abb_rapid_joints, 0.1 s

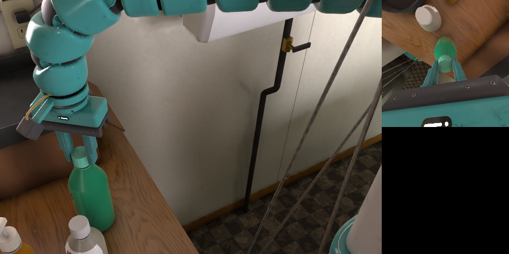R joints -119 33 29 -3 -7 -28 103, 246 445 194, 0 1 -100, 64 77 1, 30. Torso joints 871. Camera -278 516 713, 64 -36 -68, -48 -88 0
MoveAbsJ [-119.3,33.0,28.6,-2.6,-7.4,-28.0,102.9], vmax, fine, tool0;
g_MoveTo 30.2;
Set_torso [870.9];

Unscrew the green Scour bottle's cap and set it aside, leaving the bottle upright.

MoveAbsJ [-118.6,33.0,28.2,-3.0,-7.7,-27.7,98.5], vmax, fine, tool0;
g_MoveTo 0.0;
